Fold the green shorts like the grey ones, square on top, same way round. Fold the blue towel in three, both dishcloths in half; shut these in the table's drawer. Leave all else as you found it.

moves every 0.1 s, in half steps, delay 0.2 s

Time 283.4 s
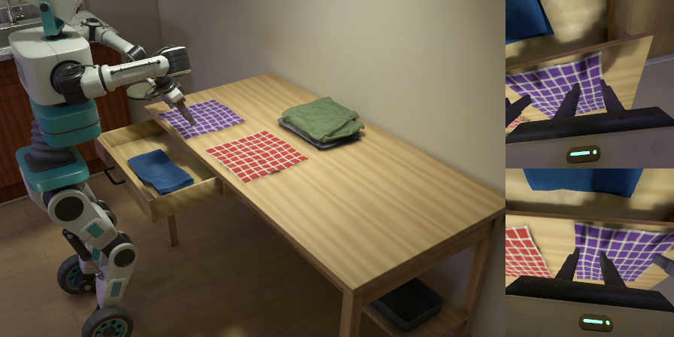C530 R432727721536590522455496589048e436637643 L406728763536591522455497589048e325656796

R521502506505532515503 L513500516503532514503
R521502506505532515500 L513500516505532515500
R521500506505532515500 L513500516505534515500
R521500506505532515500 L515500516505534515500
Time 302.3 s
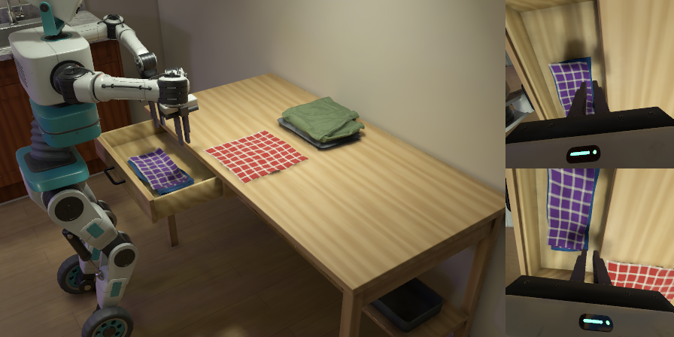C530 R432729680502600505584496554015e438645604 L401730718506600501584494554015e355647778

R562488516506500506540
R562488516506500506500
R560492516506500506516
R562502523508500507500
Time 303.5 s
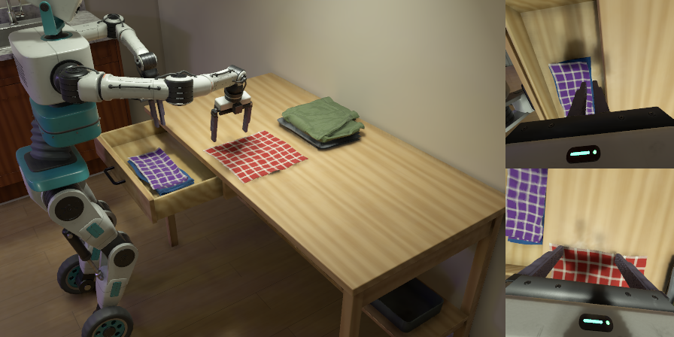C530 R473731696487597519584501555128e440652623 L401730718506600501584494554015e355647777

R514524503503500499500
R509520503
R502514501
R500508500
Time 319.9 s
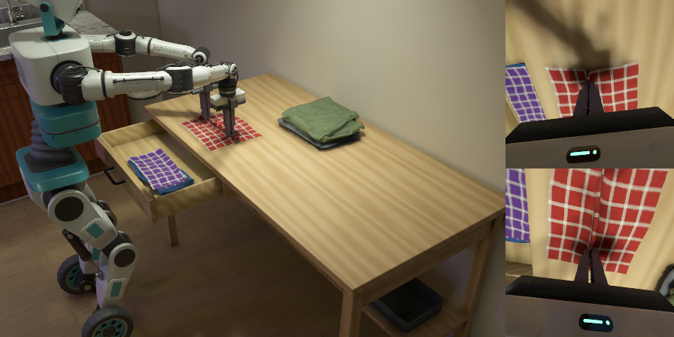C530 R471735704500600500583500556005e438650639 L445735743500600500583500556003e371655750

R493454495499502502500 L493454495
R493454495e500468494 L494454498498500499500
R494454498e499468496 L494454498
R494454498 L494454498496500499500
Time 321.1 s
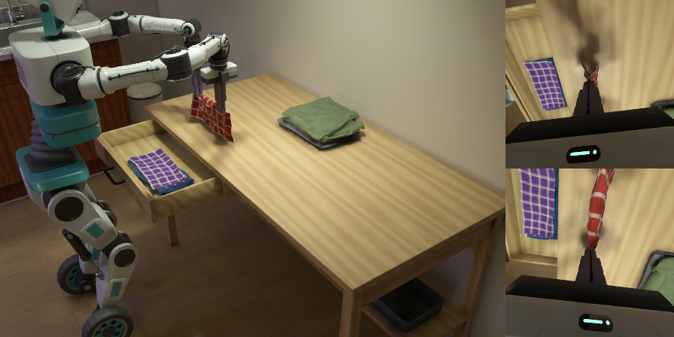C530 R464706700500600500584500555002e438635629 L439707739502600496584500555003e365640763

R454484475495500502500e497482473 L456484475497500503500
R451490471e498484471 L451488471496500505500
R451490471496500505500e498488471 L449490471496500505500
R451490471496500505500 L449490471496500505500
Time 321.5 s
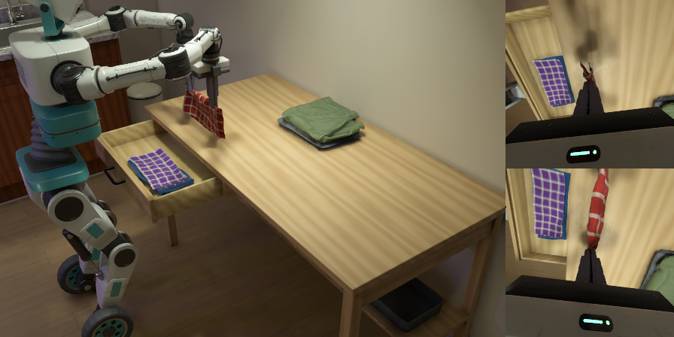C530 R456701696500600499584501554002e438631624 L431701735502600495584501554003e361637769

R449490471496500505500 L449492471494500504500
R446498468496500505500 L446498468494500504500e482490519
R442506466495500507500 L442506466496500505500e483492517
R440510465495500507500 L440508465497500508500e486504516
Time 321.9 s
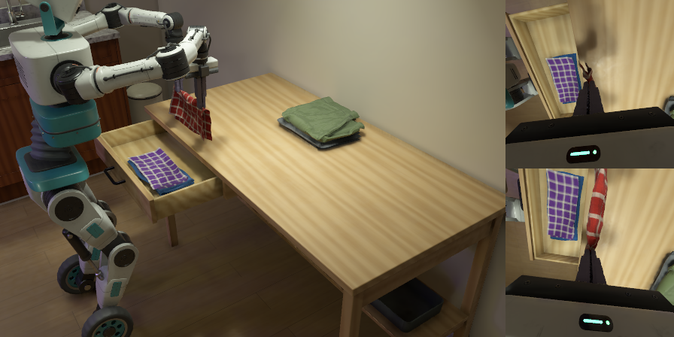C530 R445698689497600496584504554002e438629617 L420698729500600492584505554003e357635774

R440508465495500507500 L442510466497500508500e488510515
R440508465495500507500 L440510465495500507500e489504513
R440510465495500507500 L440510465496500505500
R443518469496500505500 L444516467496500505500
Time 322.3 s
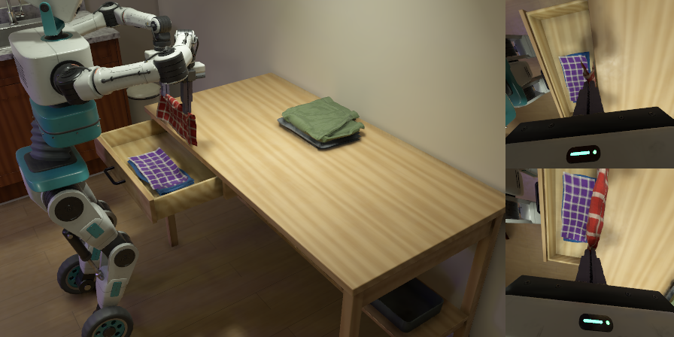C530 R433700682493600494584509554002e437629611 L408700721496599489584509554003e354635777

R449526471496500505500 L450524469495500507500
R451530471495500507500 L451530471495500507500
R451528471497500508500e498508482 L450530473495500507500
R449528471497500508500e497504484 L450528473498500506500
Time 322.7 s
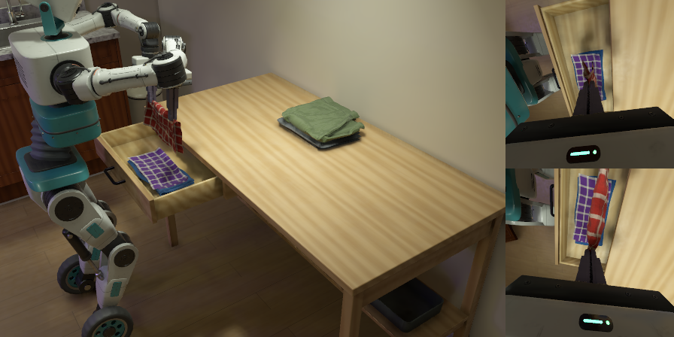C530 R419704674489599490583514554002e437632606 L394704713492599486583515554003e351638780

R453528472496500505500e500510489 L451528471498502506500
R461528477496500505500e501516496 L462528476496502505500
R472526483496500505500e502512494 L474526484496500505500
R477526487498500506500 L477526487496500505500
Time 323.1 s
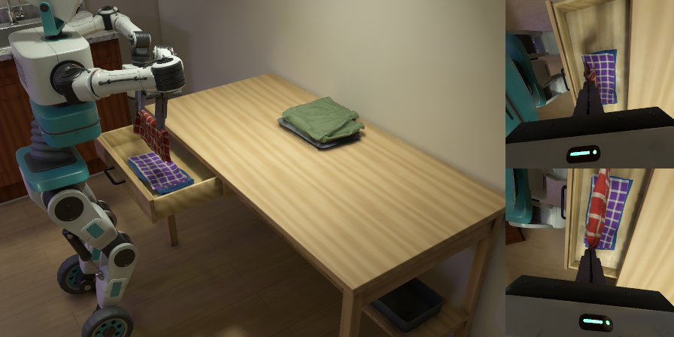C530 R409711668485598488582519553002e436634603 L384711707488598484583519553003e351641781

R479526488498500506500 L477526487498500506500
R478526485496500505500 L479524488499500504500
R478524485 L478526485497500503500
R479524488499500504500 L478526485497500503500
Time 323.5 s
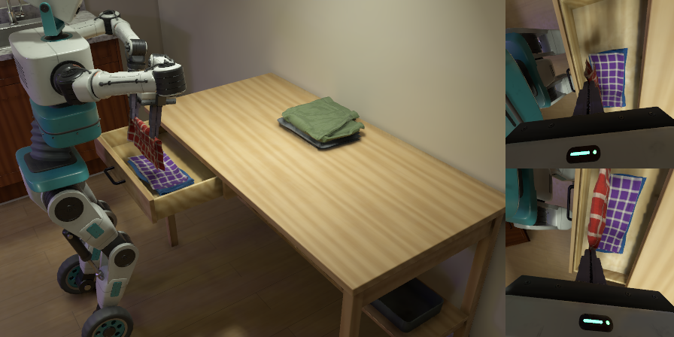C530 R404716665482597487582522553002e437636603 L379716704485597482582522553003e351644781

R479524488499500504500 L479524488499500504500
R486516491 L488514493499500504500
L496504499
L500500500
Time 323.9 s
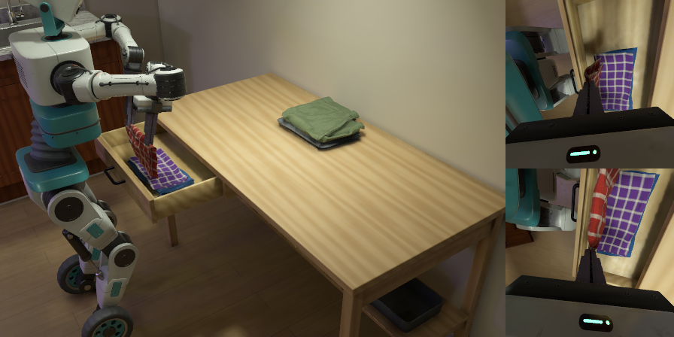C530 R399721662480597485581525553002e437639603 L374721701482597481581525552003e352648781

hold
hold
hold
hold
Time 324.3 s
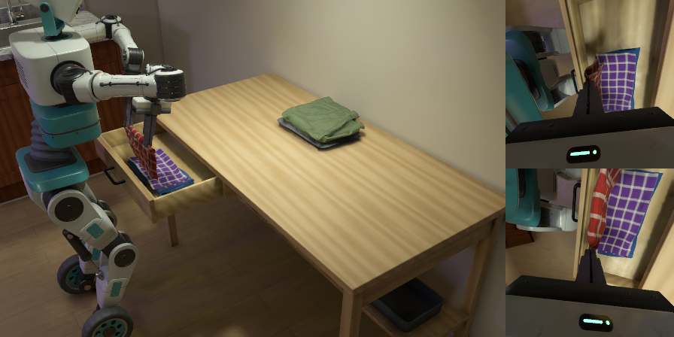C530 R399722662479597485581525552002e437640603 L374722701482596480581526552003e352648781

hold
hold
hold
hold
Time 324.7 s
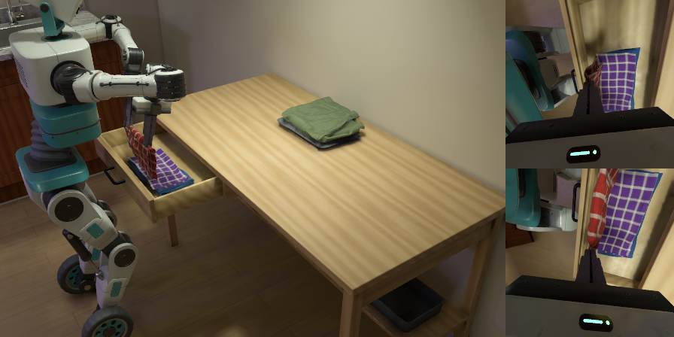C530 R399722662479597485581525553002e437640603 L374722701482596480581526552003e352648781

hold
hold
hold
hold
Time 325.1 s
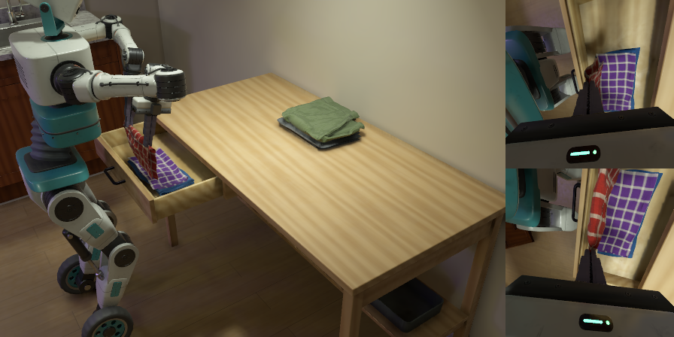C530 R399722662479597485581525553002e437640603 L374722701482596480581526552003e352648781

hold
hold
R491504495497500503500 L491504495499500502500
R483508489496500505500 L483508489499500504500
R479512488496500505500 L479512488498500506500
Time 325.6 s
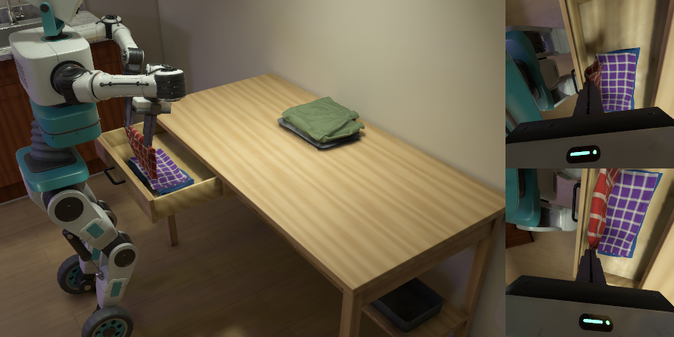C530 R399722662479597485581525553002e437640603 L374722701482596480581526552003e352648781

R479512488498500506500 L479512488498500506500
R481512489498500506500 L479512488497502508500
R481512489496502505500 L481512489498502506500
R486512493496500505500 L488512493499500504500
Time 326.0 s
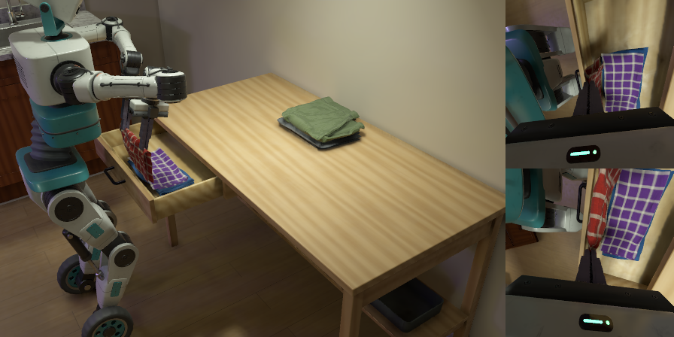C530 R395724659476595482580530552002e437641603 L370724698478595479580530552003e352651780

R493512495 L492512497499500504500
R497514497499500502500 L496514499
R498514499499502502500 L499514497499500502500
R505510504 L506510502
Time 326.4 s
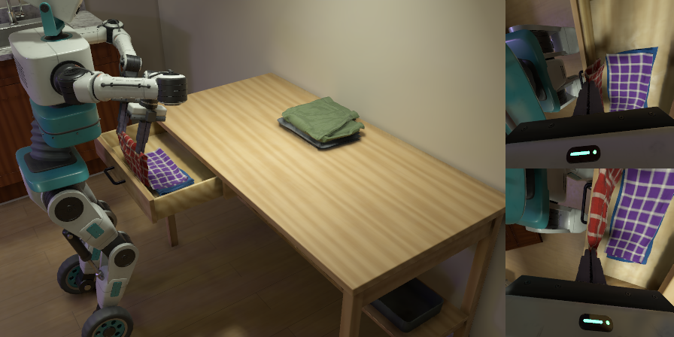C530 R392727657473594480579533551002e438644603 L367727697474594478579534551003e353654779

R514508509 L514508509
R519506511e502494513 L519508513
R519506511e502494513 L519506513
R516508510 L517508511
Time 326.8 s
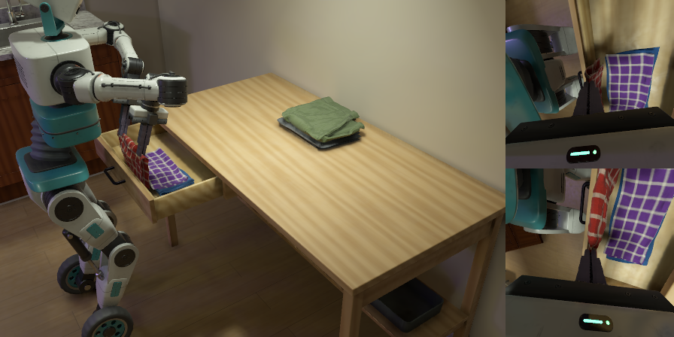C530 R393729658472594480579534551002e438645604 L368729697474594478579534551003e352655779

R514510509 L514508507
R514508509 L514508507
R514508509 L514508509
R514508507 L514510509
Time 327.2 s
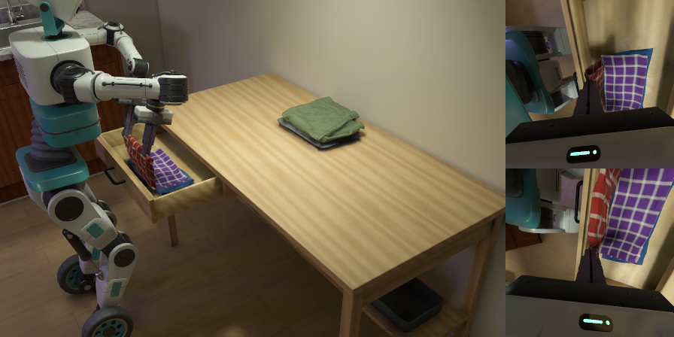C530 R397731660472594480579534551002e438644606 L372731700474594477579534551003e352655779

R514510507 L514510509
R514514509 L514514509
R516518510501500498500 L516518510501500498500
R517520511 L517520511
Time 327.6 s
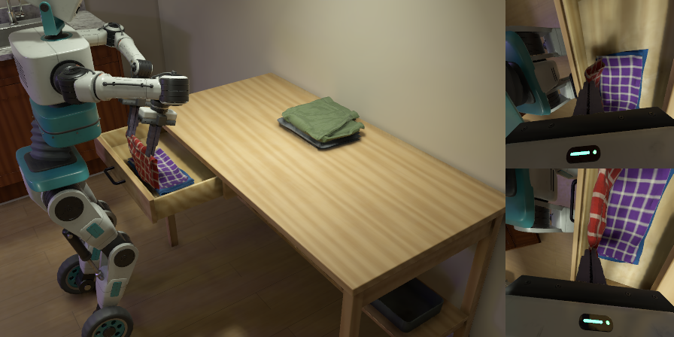C530 R400733662472594480579534551002e438645607 L375733702474594477579534551003e352656779

R517522511501500498500 L517520511501500496500
R516522510 L516522510
R516520510501500496500 L516522510
R517520511 L516520510501500498500
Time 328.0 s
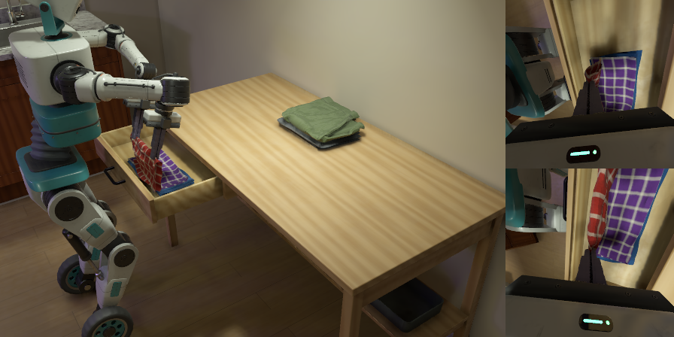C530 R403737665473594481580533551002e439647609 L378737704475594478580533551003e352658779

R517520511503500499500 L517520511501500496500
R519522511503500497500 L519522511503500497500
R519522513 L519522511503500497500
R519524513501500496500 L519524511503500497500
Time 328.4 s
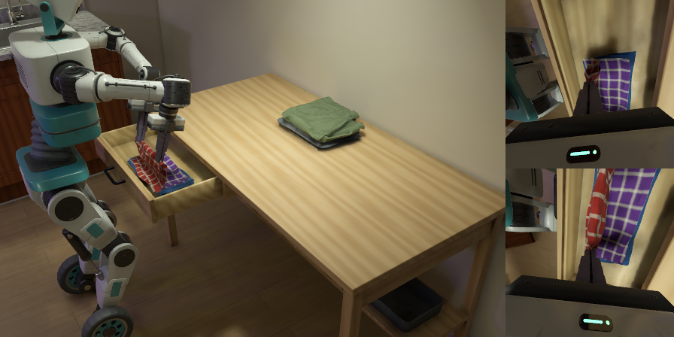C530 R407742667475595482580531551002e439649611 L382742706477595479580531551003e352660778

R519524511504500495500 L519524513504500495500
R519524511504500495500 L521524514504500495500
R519524511501500496500 L521524512503500497500
R521524514501500496500 L519524513503500497500
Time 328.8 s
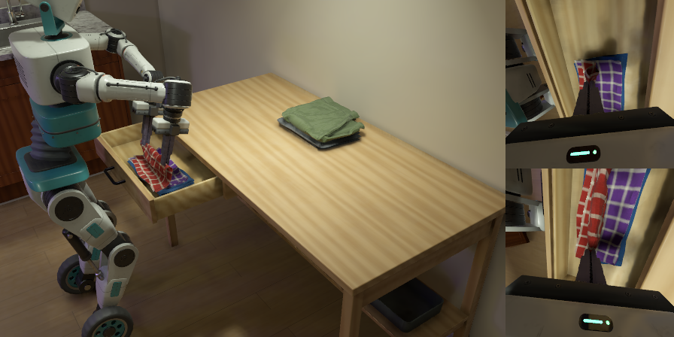C530 R411747670477596484581528552002e439652613 L386747709479596481581528552003e353662777

R521522514504500495500e501502509 L519522513503500497500
R516520510504500495500 L517520511504500495500
R514516509503500497500 L514516507504500495500
R512514509503500497500 L512514509503500497500
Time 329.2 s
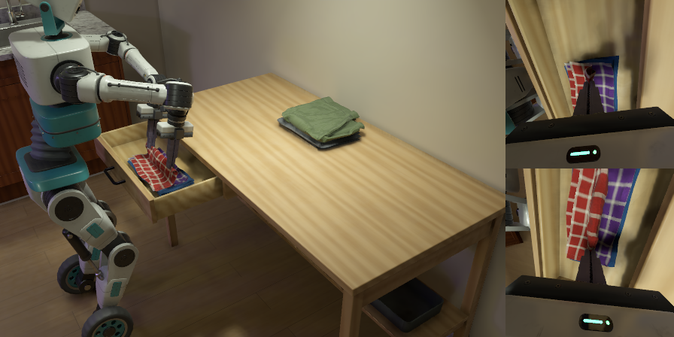C530 R415752672480597485582525552002e439654616 L390752712481597484582525552003e354664775

R514514507503500497500 L514514509503500497500
R514514507503500497500 L514514509503500497500
R514514509504500495500 L512514509503500497500
R514514509504500495500 L512516507504500495500
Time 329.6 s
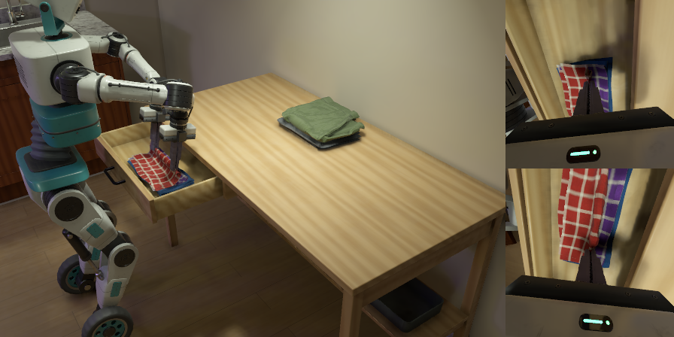C530 R418755674483598488582521553002e439655617 L393755714484598486582521553003e355665774

R512516507503500497500 L514516507504500495500
R512516507503500497500 L514514509503500497500
R512514509503500497500 L512512509503500497500
L507508505
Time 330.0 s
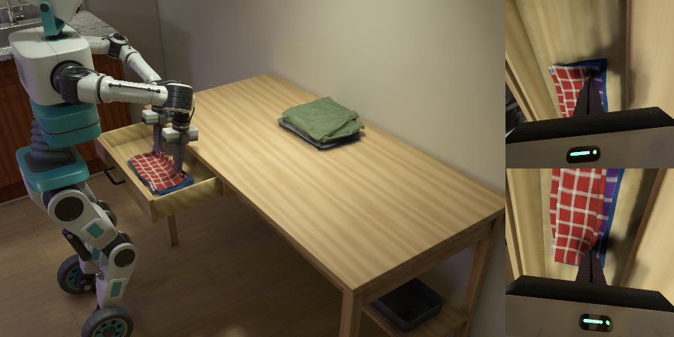C530 R421759676485598490583518553002e439656617 L396759715487598489583517553003e355666773

R504502501
hold
L500500500
hold
R500502500501500498500 L500502500501500498500
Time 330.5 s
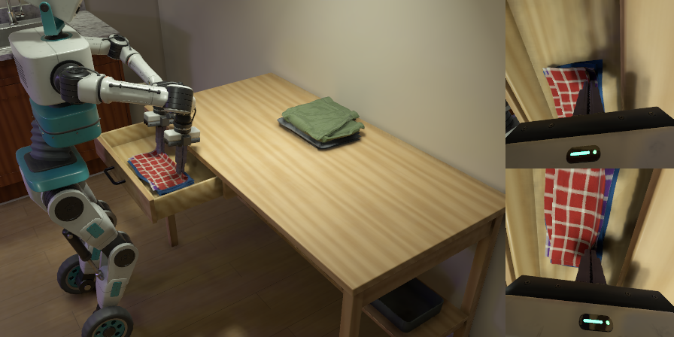C530 R423761677487599492583516554002e439657618 L398761717488599490583516554003e356666772

R500504500501500496510 L500506500501500496506
R501504503501500496506 L504506501
R505504504501502496513 L505502504501500498512
R507502505 L507500505501500498500
R505502504503500499500 L505502504503500499500
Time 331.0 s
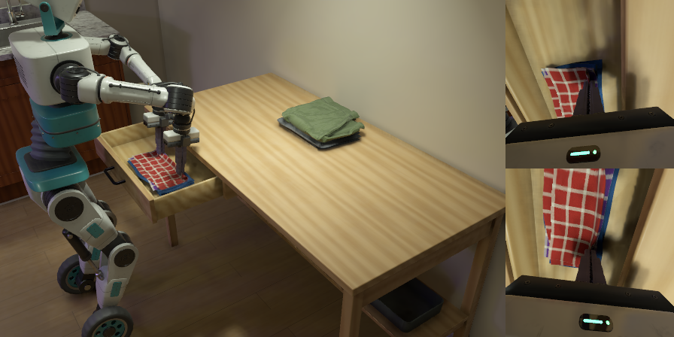C530 R423761677488599492583514554002e439658618 L398761717489599491583514554003e356667772

R503500503 L504502501503500497500
R502500501501500496500 L502500501502500494500
R506500502502500494500 L505498504502500494500
R511500506505500493500 L507498505504500495500e504488499
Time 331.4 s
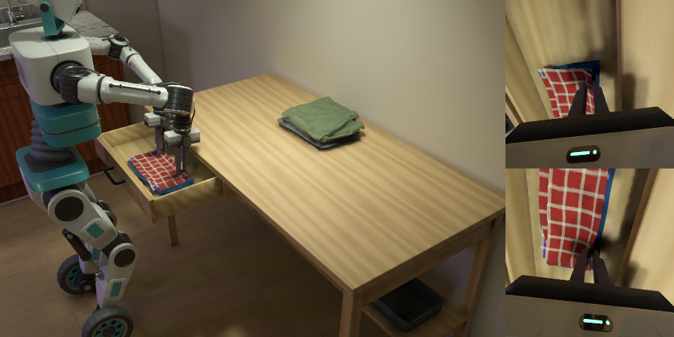C530 R424762678490599494584512554015e439658617 L399762717491599492583512554015e356666772

R512500507505500493500 L509498505505500493500
R512500507505500493500 L511496506505500493500
R512500509505500493500 L509498505504500495500
R512496509505500493500 L509496505504500495500
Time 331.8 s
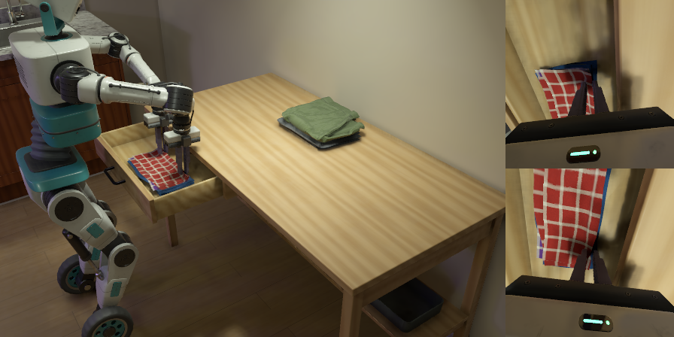C530 R426762679494600496584507554015e439658617 L400761718496600495584506554015e356665773

R507486505 L507486505504500495500
R504474501501500498500 L503476503501500496500
R502468501501500498500e503474492 L502470501
R502464501501500496500 L500466500501500498500
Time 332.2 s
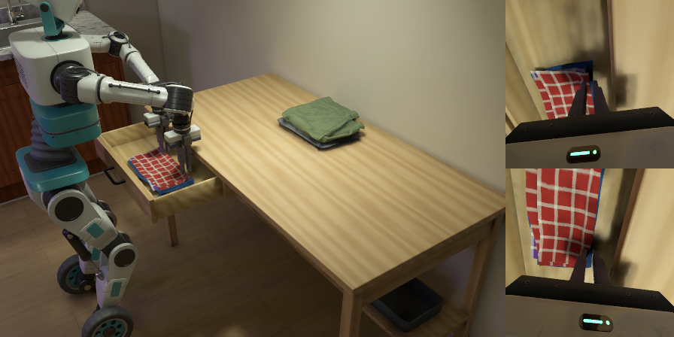C530 R428760681499600499584502554015e439657616 L402760720499600498584502554015e356663773

R496448499 L496450499503500497500
R489432494503500497500 L493434495503500497500
R486424491503500497500 L492426493501500496500
R486424491501500496500 L489424494503500497500
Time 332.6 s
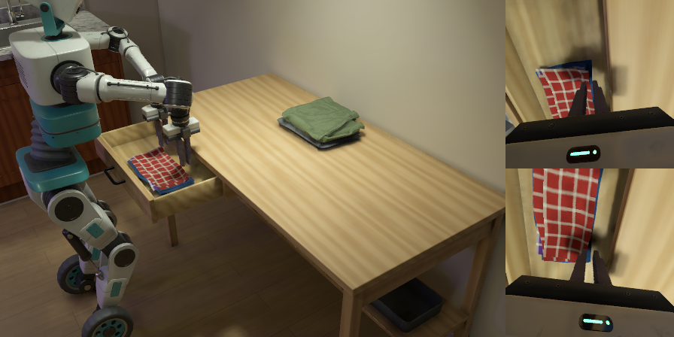C530 R428752681501600500584499554015e439651614 L402751720502600499584499554015e356658775

R488424493501500496500 L489424494503500497500
R488432491 L489430494
R493458495501500498500e496474492 L493458495
L498486499500500500500
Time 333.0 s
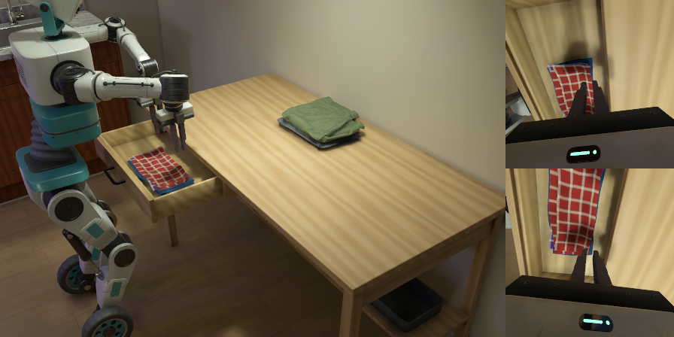C530 R425735679504600503584495554015e438644607 L400735718505600501584495554015e355649777

R500500500
hold
R496504499 L499504497
R486522493499500502500 L486522491499500502500
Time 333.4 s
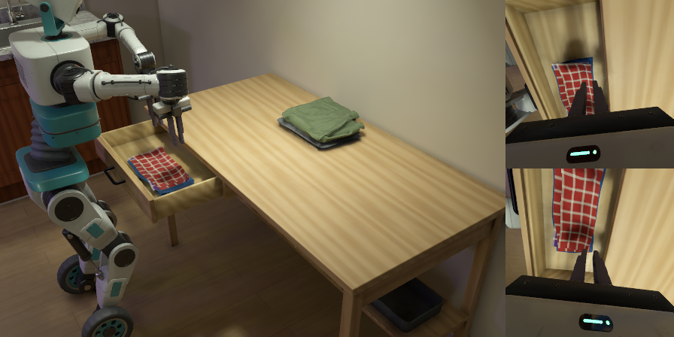C530 R424729678505600503584494554015e438640606 L399729718505600501584495554015e354646778

R472540483497500503500 L472542483501500504500
R465550479496500505500 L466550481501500504500
R465550479 L467550479499500504500
R466550477499500504500 L465550479498500506500
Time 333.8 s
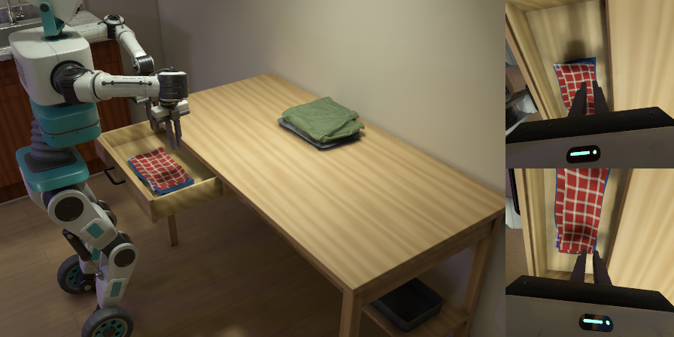C530 R421734676504600502584496554015e438643606 L396734716504600501584496554015e355648777

R467548479499500504500 L467548479
R472546483499500504500 L474546484499500502500e506522489
R479544488 L481544489
R484542490 L484542490
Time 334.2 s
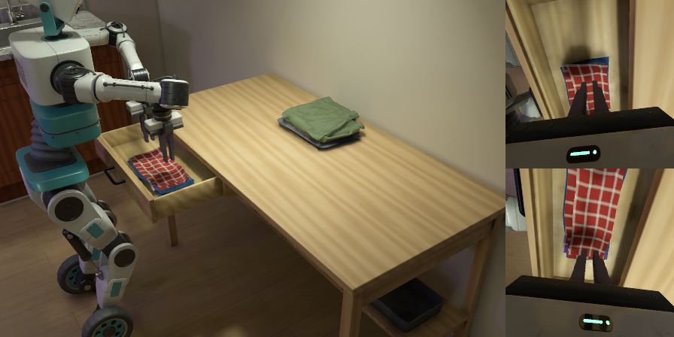C530 R414745672501600500584499554015e438649606 L389745711501600500584499554015e356655775

R484542490e500516511 L484542492
R484542490e499520508 L484542490
R486540491e498524506 L486540491
R489530494 L491528495
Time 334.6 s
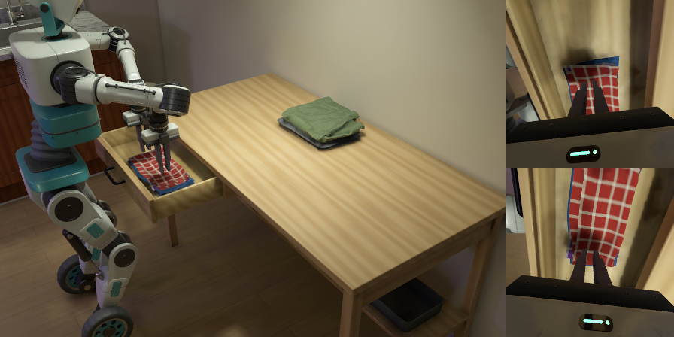C530 R410754669500600500584500554015e438654608 L385754709500600500584500554015e357660773

R497516497 L496516499
R500510500 L500510500
R500510500 L500510500
R500510500 L500512500
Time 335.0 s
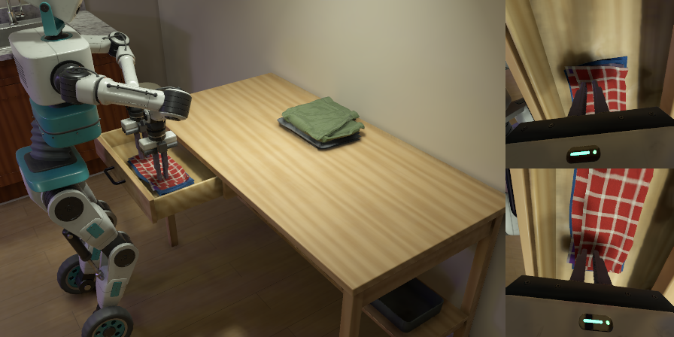C530 R408761668500600500584500554015e438658609 L383761708500600500584500554015e357665772

R500510500 L500510500
L500506500
hold
hold
